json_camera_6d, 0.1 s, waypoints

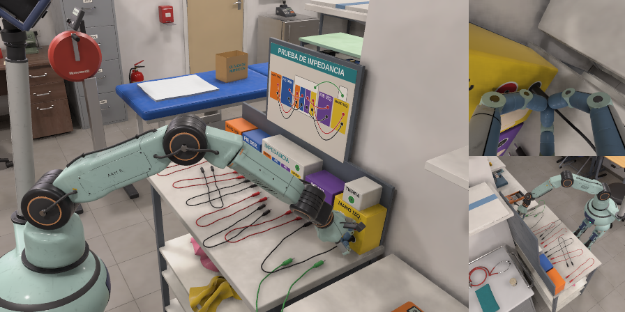R 328 252 1195, 56 54 63, -66 75 -5, 4, tips 0 -9 130, 9 6 133, -8 5 133. Camera 1677, 1 -88 -47
{"arm": {"position": [0.328, 0.252, 1.195], "rotation": [0.502, 0.385, -0.774, -0.658, 0.751, -0.053], "gripper": 0.004, "thumb": [0.000, -0.009, 0.130], "index": [0.009, 0.006, 0.133], "middle": [-0.008, 0.005, 0.133]}}

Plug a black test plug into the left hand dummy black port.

{"arm": {"position": [0.326, 0.254, 1.196], "rotation": [0.503, 0.385, -0.774, -0.657, 0.752, -0.053], "gripper": 0.000, "thumb": [0.000, -0.009, 0.130], "index": [0.002, 0.001, 0.129], "middle": [0.000, 0.001, 0.128]}}
